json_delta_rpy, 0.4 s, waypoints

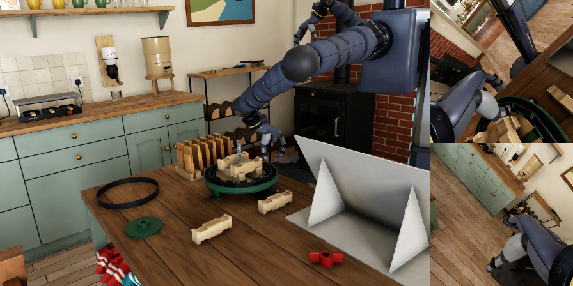R 530 -302 489, 0 0 -100, 100 0 0, 96, tips 15 -12 123, 21 106 124, 4 106 125, -13 107 122, -28 104 102. L 317 374 132, 1 -1 -100, 41 91 -1, 41, tips 15 -19 124, 24 -75 125, 7 -75 125, -10 -40 66, -21 -40 59. Base. Camera -306 1357 560, 64 -70 -30, -75 -66 -7

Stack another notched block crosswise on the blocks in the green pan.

{"right": {"position": {"x": 0.1, "y": 0.0, "z": 0.0}}, "left": {"position": {"x": -29.1, "y": 26.3, "z": -15.2}, "rotation": {"roll": -0.2, "pitch": 0.3, "yaw": -26.0}, "thumb": {"thumb_x": 0.1, "thumb_y": 0.0, "thumb_z": 0.0}, "index": {"index_x": 0.0, "index_y": -0.1, "index_z": 0.0}, "middle": {"middle_x": 0.0, "middle_y": -0.1, "middle_z": 0.0}, "ring": {"ring_x": -0.1, "ring_y": 0.0, "ring_z": -0.5}, "little": {"little_x": -0.3, "little_y": -0.1, "little_z": -0.8}}}
